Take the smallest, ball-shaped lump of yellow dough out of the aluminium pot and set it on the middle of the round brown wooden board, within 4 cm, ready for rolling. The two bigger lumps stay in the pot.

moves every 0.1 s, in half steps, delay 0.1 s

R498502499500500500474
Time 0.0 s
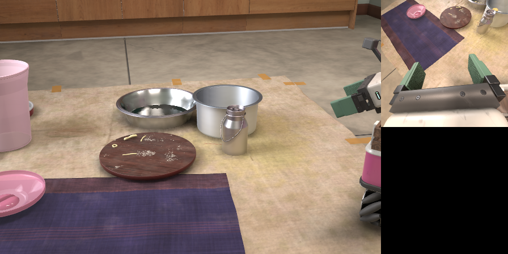C524 R583590496429550550555495583094e634553484

R492500518498502499500
R481500549496502499500
R468498580493504496500
R462500599491506495500
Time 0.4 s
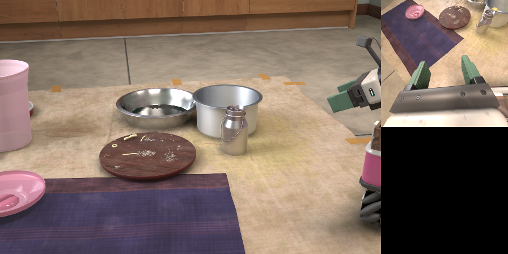C524 R581590502429551549556497583068e632552488

R459500606489508496500
R458502608489508496500
R458502608489510494500
R460506609489510494500
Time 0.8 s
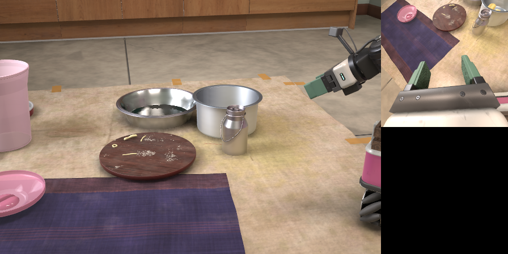C524 R573590523434557549560501580068e625550506

R460508609487510494500
R460510611487512495500
R460510611487512494500
R462512610487512494500
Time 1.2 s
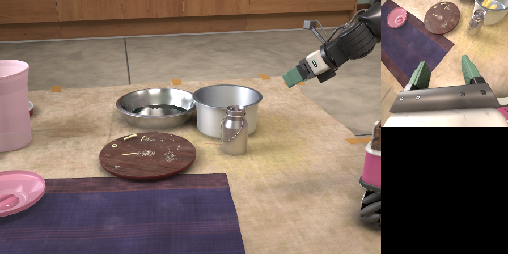C524 R565592545440564548566506575068e616548525

R462514610487512494500
R462518610487514494500
R463520608486514493500
R465520608486516493500
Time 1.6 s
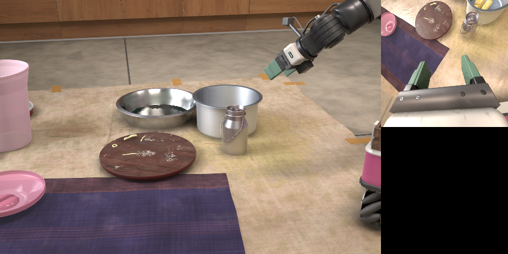C524 R558594567447571546572509569068e606547545

R466522611488516492500
R466526611488516492500
R467528609488516492500
R469530608488516492500
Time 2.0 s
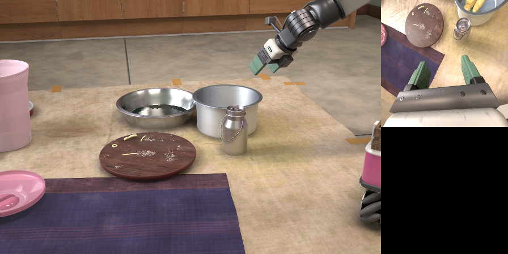C524 R552599589455578544579512560068e596548564

R471532609488516492500
R471536609488516492500
R472538607488516492500
R474540605490516492500
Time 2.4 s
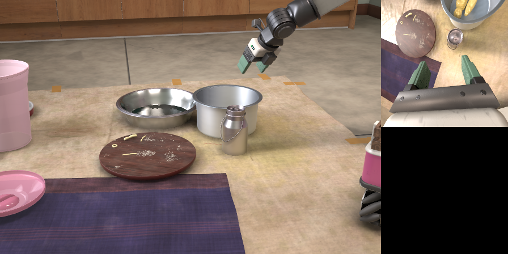C524 R546605610464584541586512550068e586552584

R476544606490518492500
R478546607490518492500
R479550605491516490500
R482552602491516490500
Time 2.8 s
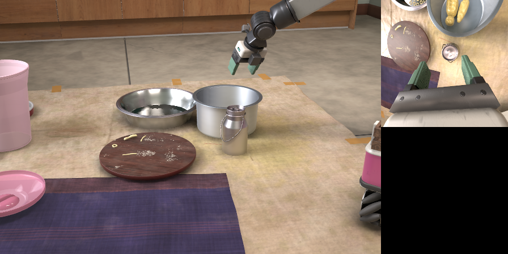C524 R542613632473588538592511538068e576558605

R483554600492516491500
R484556600492516493500
R485560599492514493500
R488564597494514492500
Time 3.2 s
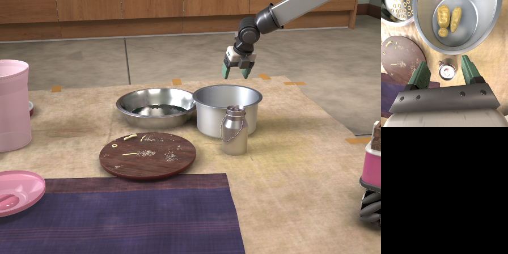C524 R538624652482592535596508528068e568566624

R488568595494514492500
R489570593494514492500
R490572592494514494500
R493574588496512494500
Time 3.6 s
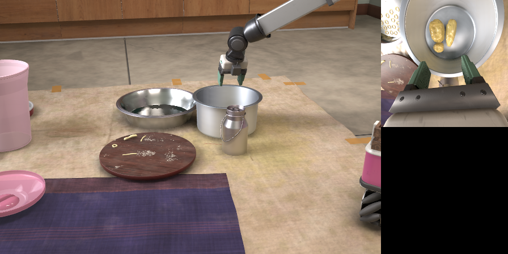C524 R536638671490594532598504518068e561578644

R493578587496512494500
R494582585496510492500
R493584582498508495500
R495584581
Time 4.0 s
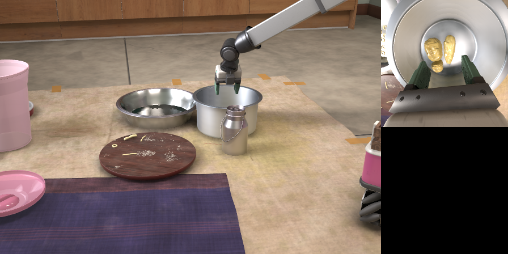C524 R535653688497596529599500511068e556592661

R495576576
R496564568
R494542553
R495520539
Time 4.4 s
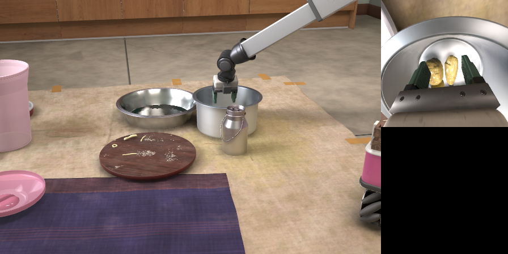C524 R534667703497596529600500510068e553606676

R497506528
R496504524
R499504516
R499504510
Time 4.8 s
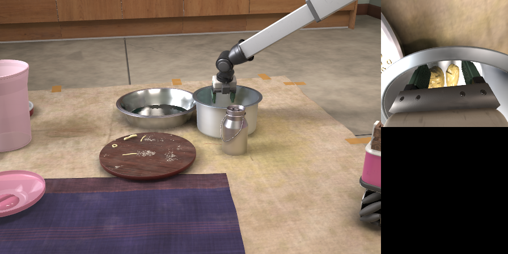C524 R533669709497596529600500510068e552609682

hold
hold
hold
R487504489
R474504478
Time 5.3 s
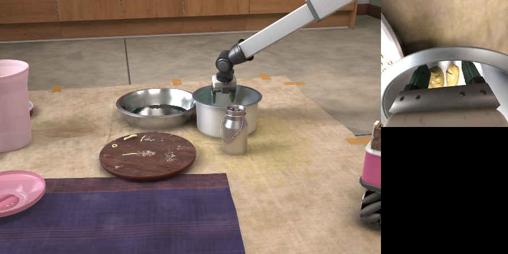C524 R533669709497596529600500510068e552609683

R467504480
R471502492
R477502507
R481502519
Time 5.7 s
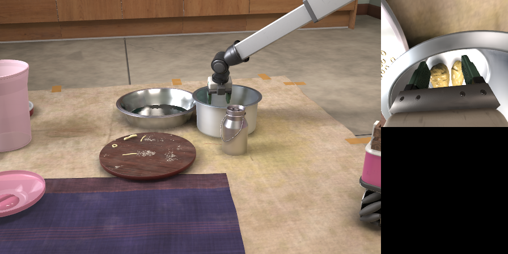C524 R528669706497596529600500510068e547610680

R482502528
R481502530
R486502523
hold
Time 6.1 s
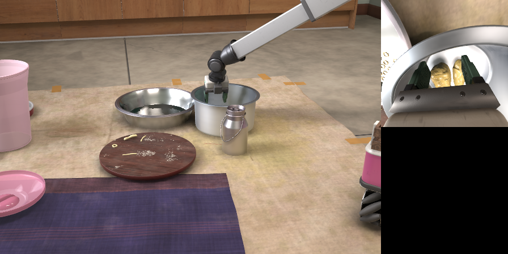C524 R525669710497596529599500510067e544610684

hold
hold
hold
R505492472489504496500
R511482443479508495500
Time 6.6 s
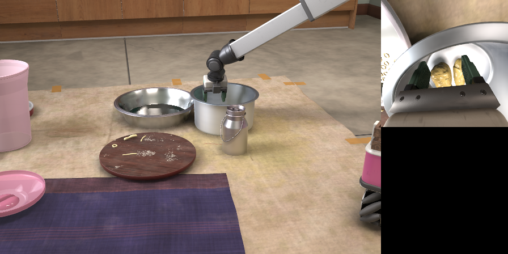C524 R524669711497596529599500510068e543610685

R513476420469512491500
R508478420465514490500
R501486422464514488500
R498496425462514487500
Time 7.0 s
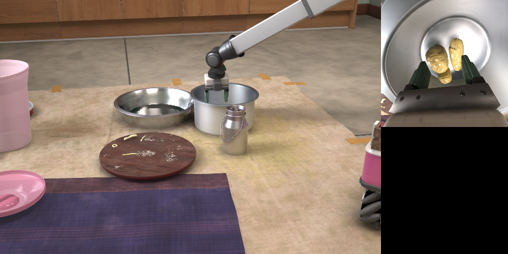C524 R526665698503599511600497503068e543604681

R492514430462516487500
R490532437462516487500
R490554450465514486500
R492568463469512487500
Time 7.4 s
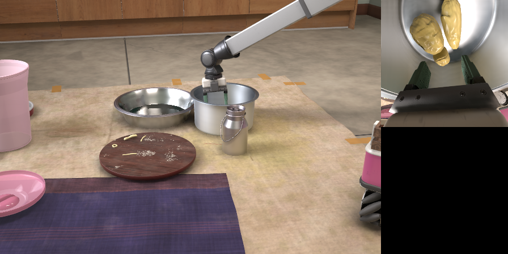C524 R525666684511598485599488495068e538606680

R495568479476508490500
R499560491486506493500
R501544498
R502532501
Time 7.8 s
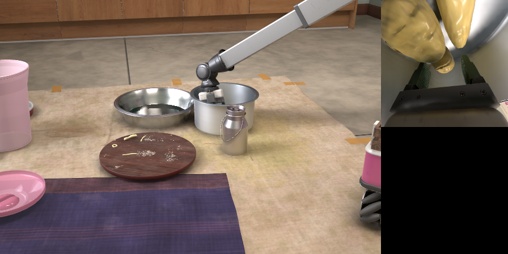C524 R524678679517593468598480492068e533620683

R500516500
hold
hold
hold
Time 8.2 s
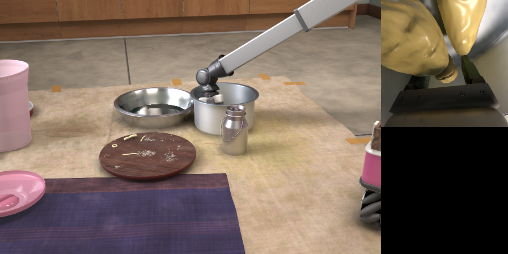C524 R524683679517593467597479491068e533624683

R500502500500500500470
hold
hold
hold
hold
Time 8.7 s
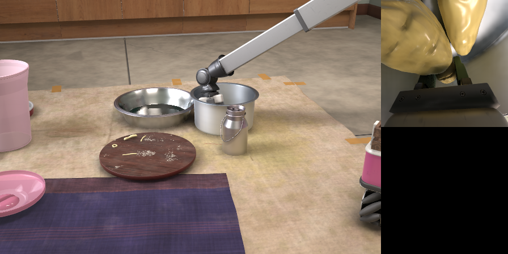C524 R524683679516593467598480491040e533624683

hold
R502494501
R504480501
R504456501
R505432504
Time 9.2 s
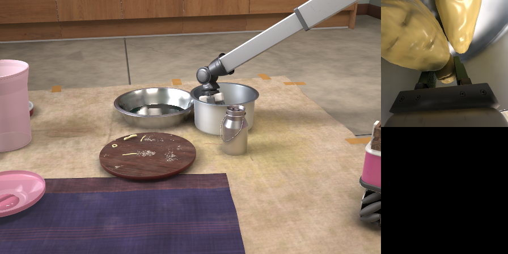C524 R524680679517593467597480491039e534623683

R506412502
R504398501
R497388497
R490386492
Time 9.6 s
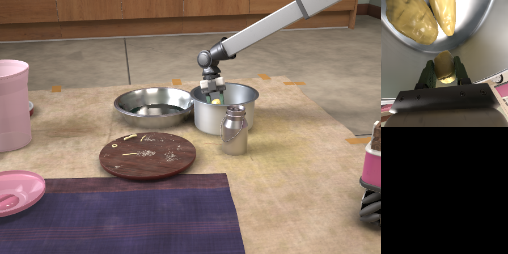C524 R525662679516593467598480491039e535607683

R482394483
R472408476
R472436478
R483470488
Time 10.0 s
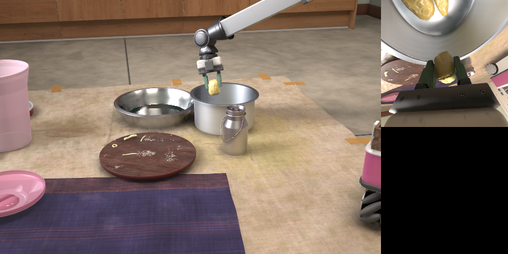C524 R521641675517593467598480491039e533587680

hold
hold
R500502500
hold
R500502500
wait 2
R476500477504512499500
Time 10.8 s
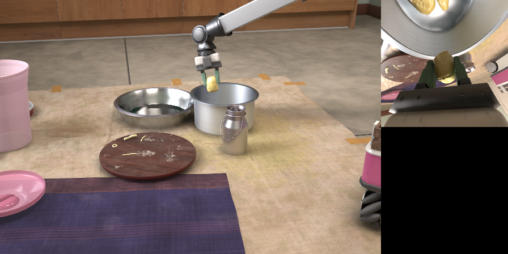C524 R520639675517593467597480491039e531584679

R454498455508526501500
R440496441510534501500
R442498442508538501500
R443502444508540501500
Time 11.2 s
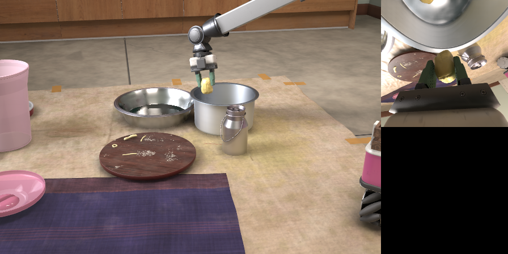C524 R513639668512594469595480477039e527582672

R448504448508540503500
R450504453508540503500
R452504454506540502500
R454506455506540502500
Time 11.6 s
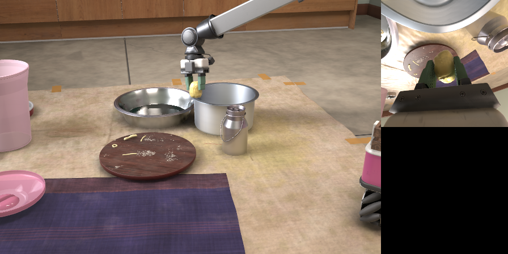C524 R502639657503596472585483451039e521582661

R456508457503540503500
R456510457502540505500
R457512460502540505500
R457512458502540505500
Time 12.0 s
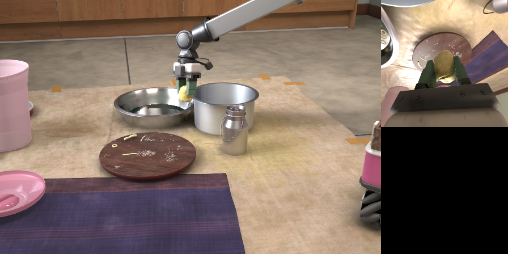C524 R493640649494597476569487429039e517583651

R457514460501542504500
R459516460499542504500
R459518460499540504500
R459520460498540506500
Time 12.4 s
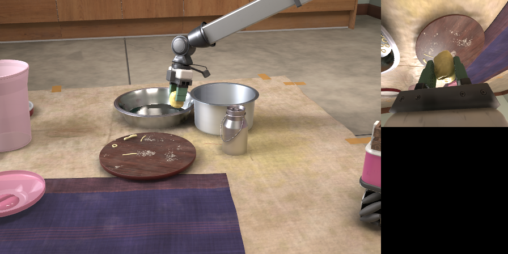C524 R485643640484597480546489412039e513585642

R459522460497540508500
R459526458497540508500
R459528458496538507500
R459534460494538506500
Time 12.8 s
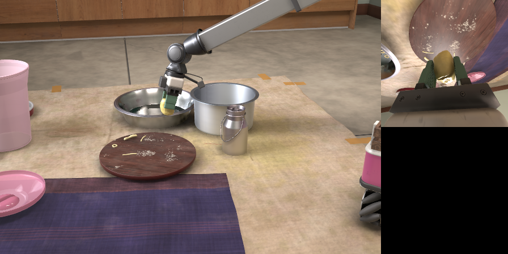C524 R477647632475596484521489403039e510589633

R457538460494540506500
R457546460493540508500
R460554463493538508500
R462570464493536508500
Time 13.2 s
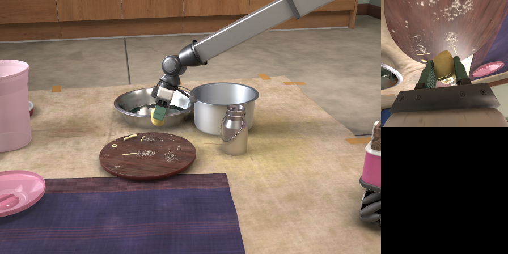C524 R468654624467594488494485401039e505597624

R467584466493530508500
R478586478496518505500
R489576488497508501500
R497556497
